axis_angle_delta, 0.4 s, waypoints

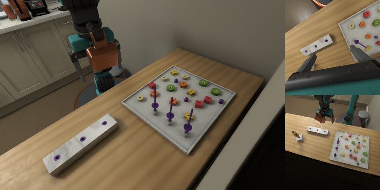R 574 -171 271, -3 0 -100, 16 99 0, 110. Camera 974 -306 540, -58 42 -70, 63 77 -6

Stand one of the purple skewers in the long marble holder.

position: 2.4 4.0 -1.3; rotation: 0.07 0.16 -0.98 27.9
